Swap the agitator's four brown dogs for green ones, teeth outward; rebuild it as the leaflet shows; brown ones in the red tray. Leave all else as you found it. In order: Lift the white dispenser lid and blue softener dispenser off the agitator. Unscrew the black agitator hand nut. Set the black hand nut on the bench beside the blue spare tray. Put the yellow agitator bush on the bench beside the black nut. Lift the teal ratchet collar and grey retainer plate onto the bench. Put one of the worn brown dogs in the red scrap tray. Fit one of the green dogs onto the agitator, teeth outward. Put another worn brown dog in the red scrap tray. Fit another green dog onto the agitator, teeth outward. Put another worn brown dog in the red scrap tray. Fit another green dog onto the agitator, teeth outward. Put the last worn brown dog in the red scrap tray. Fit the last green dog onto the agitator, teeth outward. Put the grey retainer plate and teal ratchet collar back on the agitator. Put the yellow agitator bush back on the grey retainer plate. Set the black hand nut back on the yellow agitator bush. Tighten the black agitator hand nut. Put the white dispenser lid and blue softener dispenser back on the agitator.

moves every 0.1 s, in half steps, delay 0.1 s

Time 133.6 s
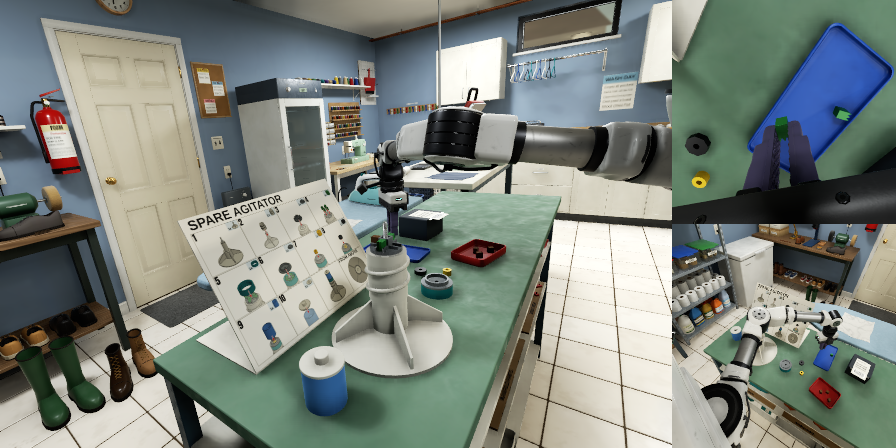C516 R534574482499600500485500599010e547503390

R485424397498526500500
R485424397498528500500
R487422397498528498500
R487424395498526500500
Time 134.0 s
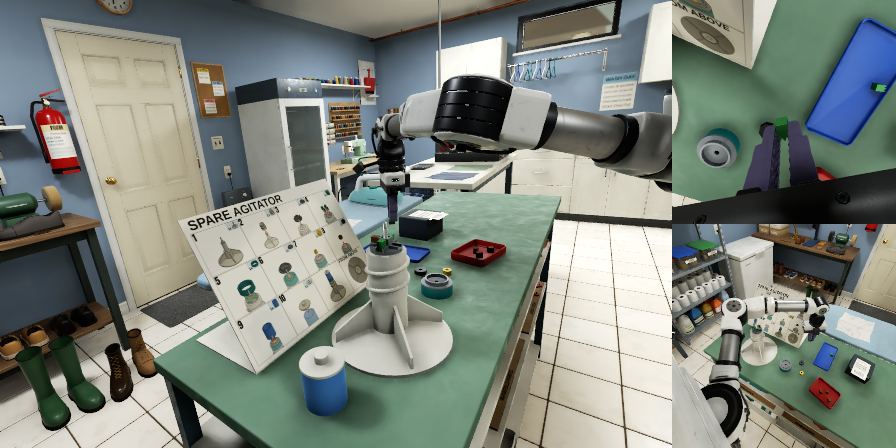C516 R532560463499600500502500600010e547496374

R487424395498526500500
R485424395500526498500
R485426395498526498500
R485430391498526500500
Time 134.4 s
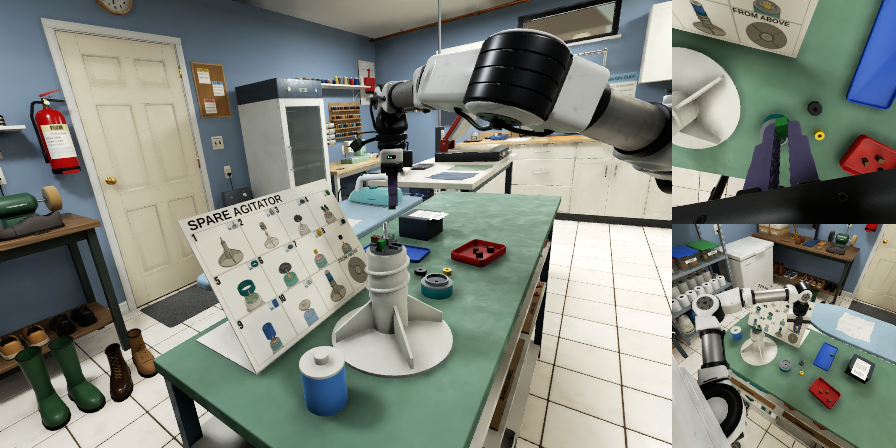C516 R529544442499600501521500598010e552489354

R485438389498528500500
R484452381500528498500
R482468377498528498500e538516412
R482484377498526500500
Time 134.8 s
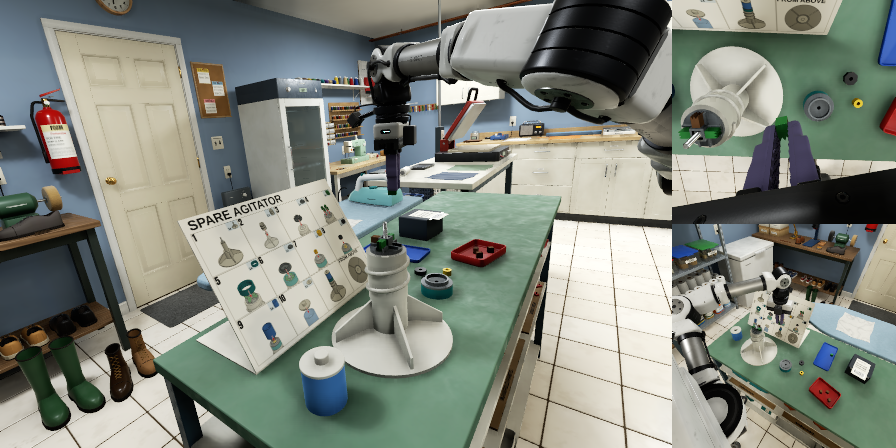C516 R526531419500600501539500592010e560486335

R484496383498524500500
R487510401500520500500
R491524427500514498500
R495536458498508500500
